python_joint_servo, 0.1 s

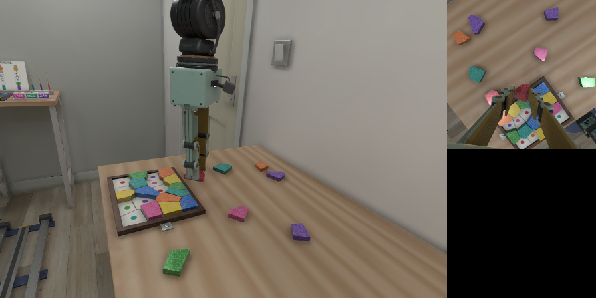R joints -20 40 114 -2 25 66, 693 240 84, 2 -1 -100, -70 -72 -1, 41. Torso joints 154. Camera 470 -276 356, 47 81 -37, 88 -48 7
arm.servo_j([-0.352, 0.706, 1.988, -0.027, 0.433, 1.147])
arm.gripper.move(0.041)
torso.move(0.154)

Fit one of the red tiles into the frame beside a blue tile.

arm.servo_j([-0.403, 0.693, 2.049, -0.007, 0.404, 1.345])
arm.gripper.move(0.038)
